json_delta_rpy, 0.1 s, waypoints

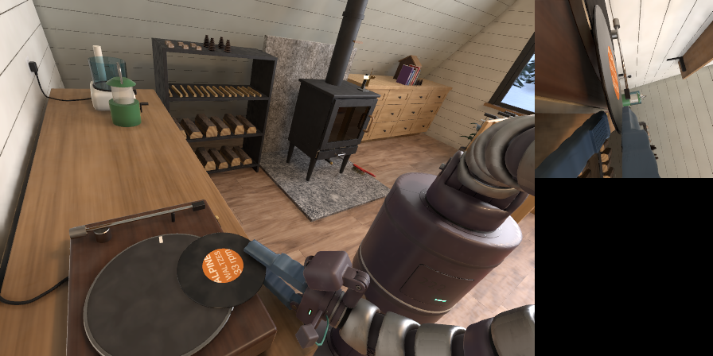R 261 -453 93, -35 -94 -1, -1 0 100, 22. Camera 618 -400 519, -83 -12 -55, -25 96 16

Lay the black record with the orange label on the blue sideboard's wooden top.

{"arm": {"position": {"x": -0.9, "y": -2.9, "z": -0.4}, "rotation": {"roll": 0.5, "pitch": -0.1, "yaw": 0.4}}}
